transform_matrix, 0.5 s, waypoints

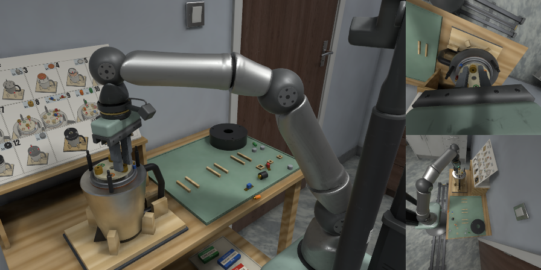R 352 441 238, 0 0 -100, -46 89 0, 23. Base. Camera -248 683 620, 70 -56 -45, -62 -78 0
matrix: -0.890 -0.456 0.000 0.352 -0.456 0.890 -0.001 0.441 0.000 -0.001 -1.000 0.238; gripper: 0.023
base: 0.000 0.000 0.000

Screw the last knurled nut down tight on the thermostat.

matrix: -0.807 -0.591 0.000 0.352 -0.591 0.807 -0.001 0.441 0.000 -0.001 -1.000 0.237
